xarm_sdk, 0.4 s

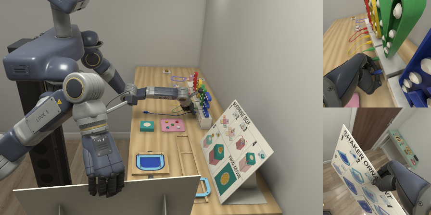R 264 -568 1222, -5 9 -99, 46 -88 -11, 0, tips 18 46 123, 20 59 125, 3 53 124, -11 47 119, -28 54 110. L 655 359 889, 45 -3 -89, 4 -100 5, 1, tips 16 -35 106, 19 -57 108, 7 -45 63, -10 -43 55, -22 -42 51. Base. Camera 338 -1001 1667, 7 88 -47, 100 -6 4
right.set_servo_cartesian([264.3, -567.6, 1221.7, -173.9, 0.1, 27.6])
right.set_gripper_position(0)
right.move_thumb(17.5, 45.7, 122.6)
right.move_index(20.3, 58.6, 125.3)
right.move_middle(3.0, 52.9, 124.3)
right.move_ring(-11.4, 47.4, 119.5)
right.move_little(-28.0, 53.7, 109.6)
left.set_servo_cartesian([655.3, 359.1, 888.8, 176.5, -26.4, 3.9])
left.set_gripper_position(12)
left.move_thumb(16.0, -34.9, 106.2)
left.move_index(18.6, -57.2, 108.3)
left.move_middle(6.7, -45.2, 63.0)
left.move_ring(-10.3, -43.0, 55.3)
left.move_little(-21.8, -41.5, 50.7)
base.move(0.0, 0.0, 0.0)

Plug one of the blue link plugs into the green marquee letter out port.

right.set_servo_cartesian([265.2, -567.6, 1222.4, -173.9, 0.1, 27.6])
right.move_thumb(10.7, 76.1, 104.1)
right.move_index(19.4, 32.6, 112.3)
right.move_middle(4.3, 44.3, 119.6)
right.move_ring(-10.8, 42.9, 117.1)
right.move_little(-27.5, 53.2, 109.6)
left.set_servo_cartesian([664.2, 357.3, 891.5, 176.6, -26.7, 3.5])
left.set_gripper_position(0)
left.move_thumb(22.1, -57.8, 92.1)
left.move_index(23.5, -34.9, 91.1)
left.move_middle(6.7, -45.2, 63.1)
left.move_ring(-10.6, -43.4, 55.9)
left.move_little(-21.7, -42.0, 50.6)
base.move(0.1, 0.0, 0.0)
